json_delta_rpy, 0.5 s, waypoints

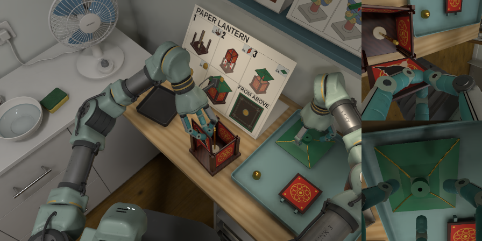R 602 -345 69, 0 0 -100, -93 -37 0, 68, tips 0 -43 147, 36 20 147, -35 20 147. L 461 -42 201, -33 -43 -84, -5 -88 47, 1, tips 0 10 145, 6 -1 145, -9 -5 146. Base. Camera -32 -168 1033, 52 21 -83, 26 -96 -8

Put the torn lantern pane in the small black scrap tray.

{"right": {"position": {"x": -87.0, "y": 0.8, "z": 6.0}, "rotation": {"roll": -0.3, "pitch": 0.3, "yaw": -59.3}, "grip": 0.85, "thumb": {"thumb_x": 0.0, "thumb_y": -26.0, "thumb_z": 0.0}, "index": {"index_x": 23.0, "index_y": 14.0, "index_z": 0.0}, "middle": {"middle_x": -24.0, "middle_y": 14.0, "middle_z": 0.0}}, "left": {"position": {"x": 72.8, "y": 77.9, "z": 37.0}, "rotation": {"roll": -5.3, "pitch": -8.2, "yaw": 5.3}, "grip": 0.00, "thumb": {"thumb_x": 0.0, "thumb_y": -7.7, "thumb_z": -3.9}, "index": {"index_x": -13.0, "index_y": 1.0, "index_z": -6.0}, "middle": {"middle_x": 16.1, "middle_y": 9.9, "middle_z": -11.0}}, "base": {"forward": -0.1, "left": 0.0, "turn_left": 0.0}}
